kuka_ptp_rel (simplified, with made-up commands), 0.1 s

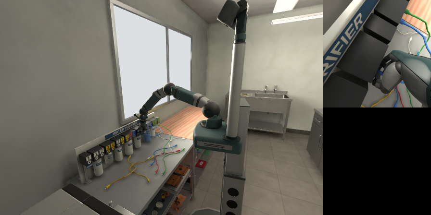R joints 15 63 70 39 98, 702 -140 173, 34 53 -78, -23 -76 -61, 0, tips 14 38 105, 18 60 108, 7 44 63. Torso joints 794. Base. Camera -2 1002 768, 36 -90 -25, -93 -37 -4

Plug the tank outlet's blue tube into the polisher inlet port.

PTP_REL {A1 0.16, A2 -0.70, A3 1.42, A4 -0.75, A5 -0.16}
